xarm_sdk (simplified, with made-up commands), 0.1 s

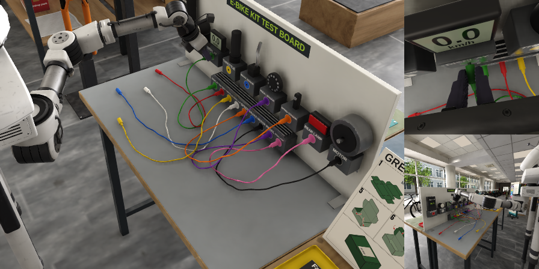R 896 208 173, 51 0 -86, 0 -100 0, 13. Base. Camera 141 -952 1036, 40 63 -67, 84 -54 0
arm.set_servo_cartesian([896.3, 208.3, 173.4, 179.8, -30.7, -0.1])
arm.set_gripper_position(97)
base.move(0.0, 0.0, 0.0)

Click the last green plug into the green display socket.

arm.set_servo_cartesian([909.1, 208.3, 172.2, 179.7, -32.4, 0.0])
arm.set_gripper_position(0)
